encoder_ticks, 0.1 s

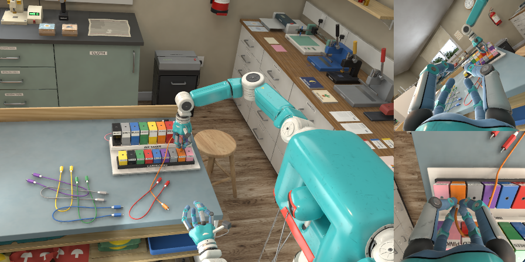R joints 23 93 -39 88 98 -74 45, 362 -598 97, -2 5 -100, 71 -70 -5, 5, tips 0 -14 122, 8 0 122, 0 4 121, -8 0 121. L joints 56 20 -80 81 -140 -31 -70, 416 -148 182, 8 -96 25, -100 -9 1, 30, tips 0 22 124, 22 0 123, 0 -22 123, -22 0 123. Torso joints 519. Base. Camera 740 727 1123, -26 -78 -56, -96 23 12
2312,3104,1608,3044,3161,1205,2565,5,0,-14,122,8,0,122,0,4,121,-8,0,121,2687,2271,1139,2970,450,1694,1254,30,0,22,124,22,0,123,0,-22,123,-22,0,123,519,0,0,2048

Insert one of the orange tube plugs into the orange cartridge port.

2310,3099,1605,3041,3157,1208,2563,0,0,20,92,-34,0,71,0,-35,72,32,0,74,2688,2270,1139,2968,450,1695,1255,30,0,22,124,22,0,123,0,-21,123,-22,0,123,519,0,0,2048
